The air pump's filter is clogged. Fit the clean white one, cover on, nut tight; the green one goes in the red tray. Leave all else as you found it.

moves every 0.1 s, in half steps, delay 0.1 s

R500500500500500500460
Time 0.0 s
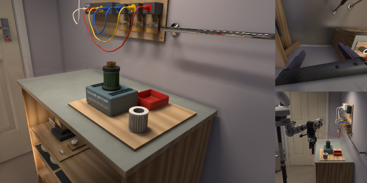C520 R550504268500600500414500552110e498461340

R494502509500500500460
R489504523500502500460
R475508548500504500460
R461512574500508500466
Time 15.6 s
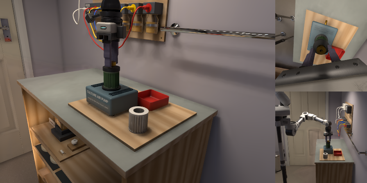C520 R480535402500600500530500596044e393460384

R500500500500570500500
R500500500500600500500
R500500500500616500500e493536510
R500500500500626500500
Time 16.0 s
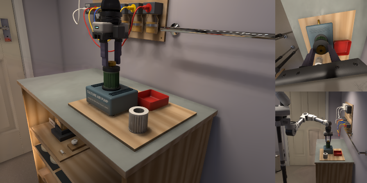C520 R480535402500600500579500561044e392464385

R500500500500628500500
R500500500500628500500
R500500500500628500500
R500500500500628500500
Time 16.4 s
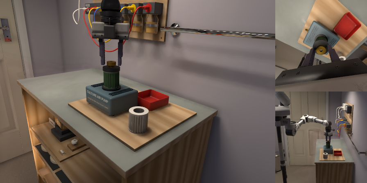C520 R480535402500600500597500477044e391470387

R500500500500628500500
R500500500500628500500
R500500500500628500500
R500500500500628500500
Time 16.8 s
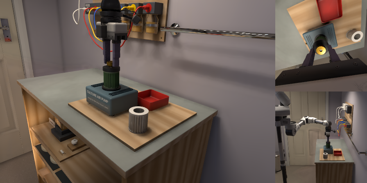C520 R480535402500600500543500410044e391475388

R500500500500628500500
R501500499500628500500e499526504
R501502499500628500500
R500502500500628500500
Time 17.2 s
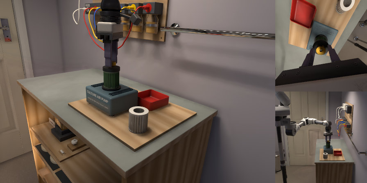C520 R480535402500600500458500409044e391480388

R500500500500628500500
R500500500500626500500
R500500500500626500500
R500500500500628500500
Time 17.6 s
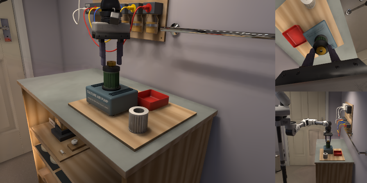C520 R480535402500600500403500475044e391482389

R500500500500628500500
R500500500501628501500
R500500500501626501500e506518503
R500500500500614500500
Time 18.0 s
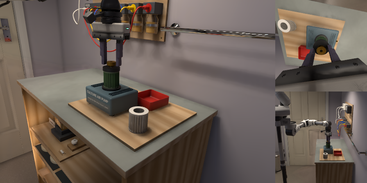C520 R480535402500600500419500559044e391485389

R500500500500594500460
R499500501500556500460
R500500500500522500460
R500500500500504500460
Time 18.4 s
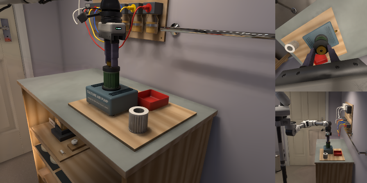C520 R480535402500600500453500588028e391487389

R501500499500500500472
hold
hold
hold
R501500499500466500500
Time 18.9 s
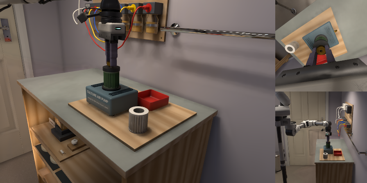C520 R480535402500600500453500588027e391487389

R501500499500428500500
R501500499500396500500
R501500499500380500500
R501500499500372500500
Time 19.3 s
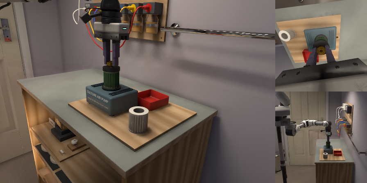C520 R480535402500600500410500544027e391485389

R501500499500370500500
R500500500500372500500
R500500500500372500500
R500500500500372500500e499490499
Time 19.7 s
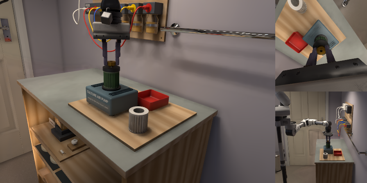C520 R480535402500600500409500458027e391481389

R500500500500372500500
R500500500500372500500
R500500500500372500500
R500500500501372499500
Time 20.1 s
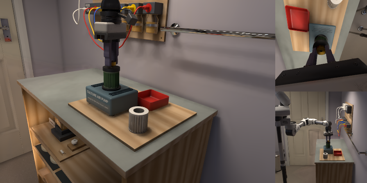C520 R480535402500600500475500403027e391479388

R500500500501372499500
R500500500500372500500
R500500500500372500500
R501500499500372500500e503482497
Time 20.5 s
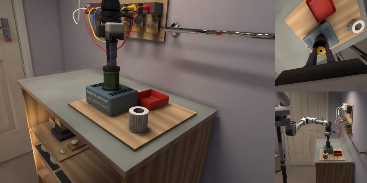C520 R480535403500600500559500419027e391474387

R501500499500372500500
R501500499500372500500
R500500500500372500500
R500500500500372500500
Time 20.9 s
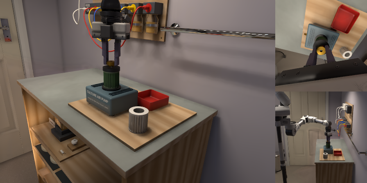C520 R480535403500600500600500495027e391469387

R501500499500372500500
R501500499500372500500
R501500499500374500500e504474493
R501500499500386500500
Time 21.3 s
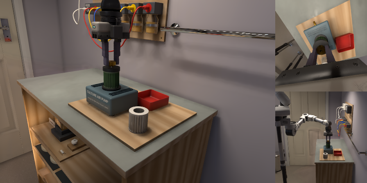C520 R480535403500600500567500574027e392463385

R501500499500406500517
R501500499500444500500
R501500499500478500500
R501500499500496500500
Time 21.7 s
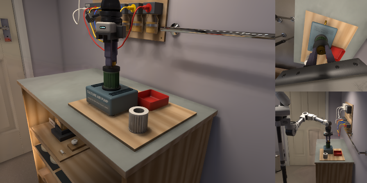C520 R480535402500600500529500596029e393460384

hold
hold
R499500501500506500500
R499500501500534500500
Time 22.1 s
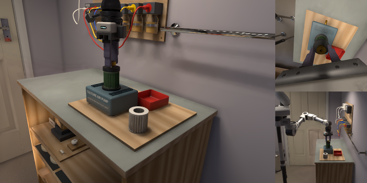C520 R480535402500600500530500595044e393460384

R500500500500570500500
R500500500500600500500
R500500500500618500500
R500500500500626500500
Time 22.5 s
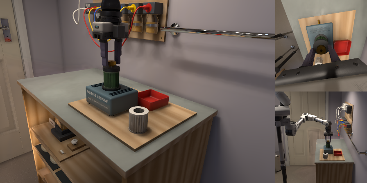C520 R480535402500600500579500561044e392464385

R500500500500628500500e494534509
R500500500500628500500
R500500500500628500500
R500500500500628500500
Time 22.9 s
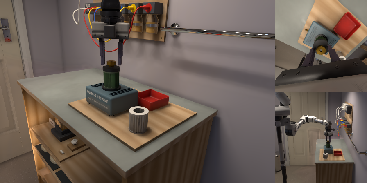C520 R480535402500600500597500477044e391471387

R500500500500628500500
R500500500500628500500
R500500500500628500500
R500500500500628500500
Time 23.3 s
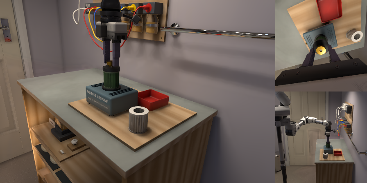C520 R480535402500600500543500410044e391475388

R500500500500626500500
R500500500500626500500e499528504
R500502500500628500500
R501502501500628500500
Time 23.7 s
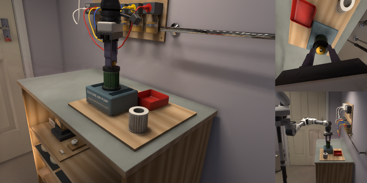C520 R480535402500600500458500409044e391480388

R500500500500628500500
R500500500500628500500
R500500500500628500500
R500500500500628500500
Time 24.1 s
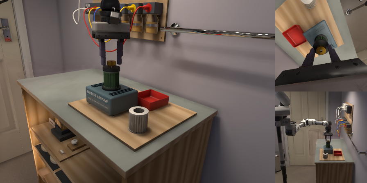C520 R480535402500600500403500475044e391483389

R500500500500628500500
R500500500501628501500
R500500500501626501500
R500500500500612500500
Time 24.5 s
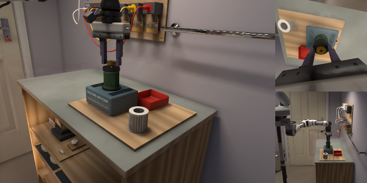C520 R480535402500600500420500559044e391485389

R500500500500594500460
R500500500500556500460
R500500500500524500460
hold
